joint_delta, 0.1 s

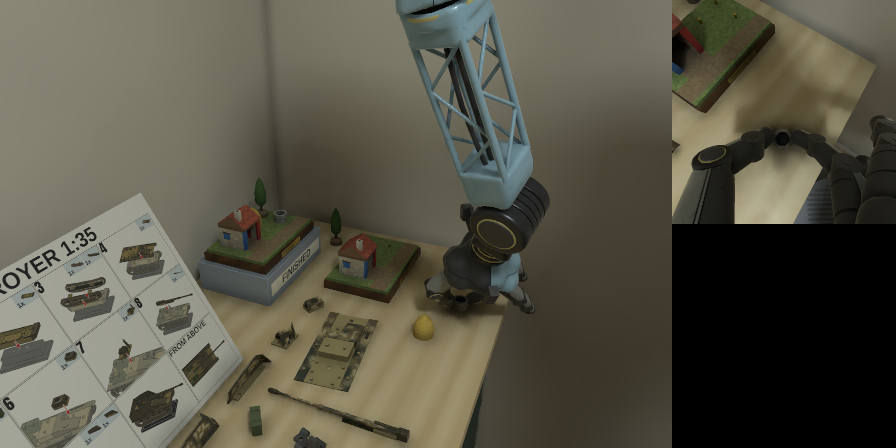R joints -68 81 -18 118 23 -32 139, 480 297 28, 52 -3 -85, -4 -100 1, 20, tips 0 -25 175, 30 114 166, 0 19 177, -30 111 168. Torso joints 819. Camera -302 630 610, 88 -13 -47, -15 -99 -1

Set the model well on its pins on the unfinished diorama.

R500483499514499503494486t500505499i500492505m500494498r500495503
